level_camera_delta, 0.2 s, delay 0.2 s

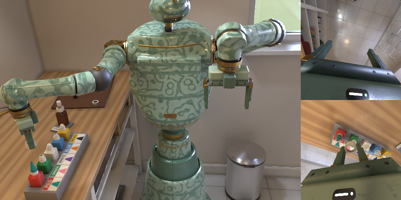R -475 671 929, 1 100 0, -49 0 87, 34. L 201 506 849, 0 100 0, 99 0 -12, 110. Base. Camera 1746, -3 49 87, 100 6 0

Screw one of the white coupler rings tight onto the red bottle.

R506513453499485500495 L500500500 B500500500
